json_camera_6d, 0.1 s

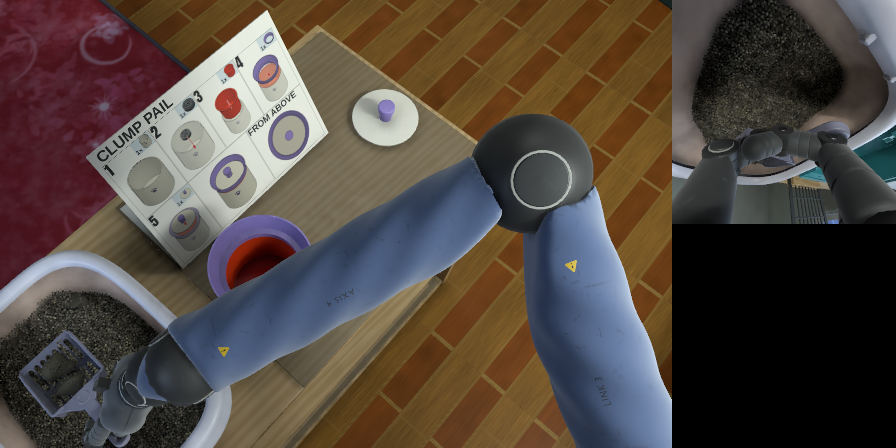R -356 286 983, -51 38 77, -10 87 -49, 0, tips 0 -3 165, 15 -24 121, -15 32 178. Base. Camera 1173, 0 -40 -92
{"arm": {"position": [-0.356, 0.286, 0.983], "rotation": [0.854, 0.327, 0.405, -0.099, 0.866, -0.490], "gripper": 0.000, "thumb": [0.000, -0.003, 0.165], "index": [0.015, -0.024, 0.121], "middle": [-0.015, 0.032, 0.178]}, "base": [0.000, 0.000, 0.000]}

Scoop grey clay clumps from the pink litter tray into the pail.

{"arm": {"position": [-0.346, 0.281, 0.989], "rotation": [0.805, 0.331, 0.493, -0.092, 0.890, -0.447], "gripper": 0.000, "thumb": [0.000, 0.003, 0.162], "index": [0.015, -0.024, 0.121], "middle": [-0.015, 0.014, 0.173]}, "base": [0.000, 0.001, 0.004]}
